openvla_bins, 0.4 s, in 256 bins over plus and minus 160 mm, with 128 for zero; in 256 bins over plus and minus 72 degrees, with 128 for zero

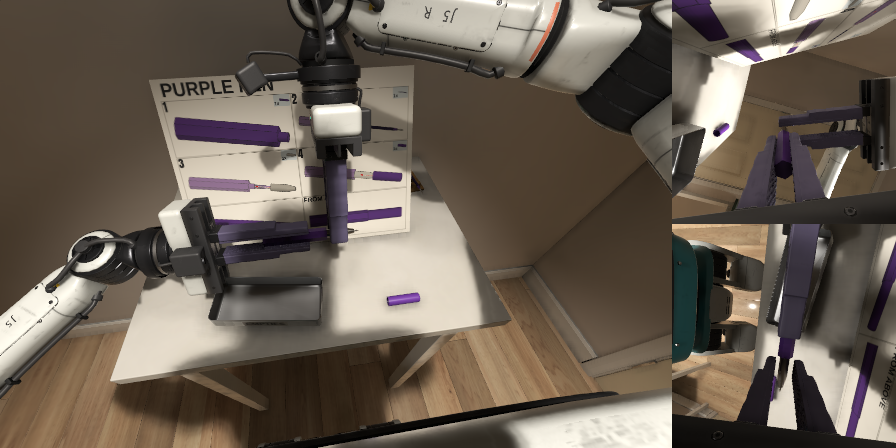R 2 7 381, 5 88 47, -12 -46 88, 22. L -51 18 378, 99 -11 9, -6 -90 -44, 15. Base. Head -8 50. Camera 432, 0 -64 -77

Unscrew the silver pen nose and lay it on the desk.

128 128 128 128 128 128 20 128 128 128 128 128 128 17 128 128 128 128 128
